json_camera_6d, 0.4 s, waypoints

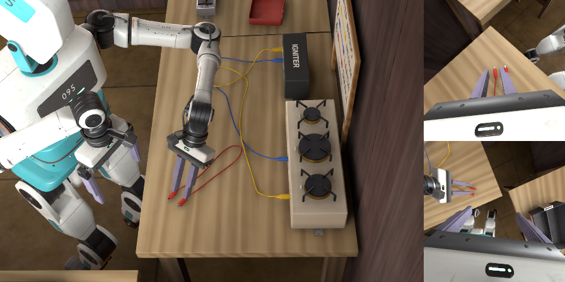R -227 87 1346, 10 59 80, -56 70 -44, 128. L -88 142 1605, -22 84 49, -78 -45 43, 32. Base. Camera 1430, -10 -59 -80
{"right": {"position": [-0.227, 0.087, 1.346], "rotation": [0.820, 0.411, -0.398, -0.564, 0.699, -0.440], "gripper": 0.128}, "left": {"position": [-0.088, 0.142, 1.605], "rotation": [-0.586, 0.288, -0.758, -0.780, -0.455, 0.430], "gripper": 0.032}, "base": [0.000, 0.000, 0.000]}

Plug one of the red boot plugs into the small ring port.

{"right": {"position": [-0.228, 0.087, 1.346], "rotation": [0.820, 0.411, -0.398, -0.564, 0.699, -0.440], "gripper": 0.128}, "left": {"position": [-0.083, 0.169, 1.643], "rotation": [-0.582, 0.284, -0.762, -0.780, -0.459, 0.425], "gripper": 0.032}, "base": [0.000, 0.000, 0.000]}
